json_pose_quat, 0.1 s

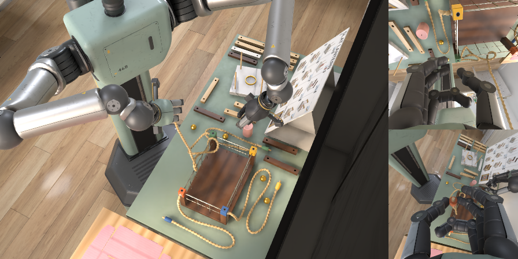R 386 -21 393, -35 52 -78, 62 75 22, 11, tips 0 -15 145, 23 24 147, 0 13 148, -23 -21 97. L 463 202 231, -35 -29 -89, 38 -91 14, 15, tips 0 16 145, 23 -20 147, 0 -16 147, -23 22 98. Base. Camera 1058 -305 1442, -46 25 -85, 55 83 -6
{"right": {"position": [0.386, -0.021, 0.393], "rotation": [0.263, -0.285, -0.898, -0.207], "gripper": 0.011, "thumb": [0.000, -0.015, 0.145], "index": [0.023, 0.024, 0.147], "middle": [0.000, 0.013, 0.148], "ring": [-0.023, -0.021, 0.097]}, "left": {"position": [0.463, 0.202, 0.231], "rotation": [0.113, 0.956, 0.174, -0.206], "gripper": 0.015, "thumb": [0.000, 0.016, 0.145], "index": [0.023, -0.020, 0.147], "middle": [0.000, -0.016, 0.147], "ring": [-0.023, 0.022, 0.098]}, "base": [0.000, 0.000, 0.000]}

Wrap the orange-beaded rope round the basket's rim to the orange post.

{"right": {"position": [0.379, -0.023, 0.422], "rotation": [0.264, -0.284, -0.898, -0.207], "gripper": 0.000, "thumb": [0.000, -0.009, 0.142], "index": [0.023, 0.025, 0.147], "middle": [0.000, 0.005, 0.145], "ring": [-0.023, -0.021, 0.098]}, "left": {"position": [0.464, 0.201, 0.231], "rotation": [0.112, 0.956, 0.174, -0.206], "gripper": 0.014, "index": [0.023, -0.019, 0.147]}}
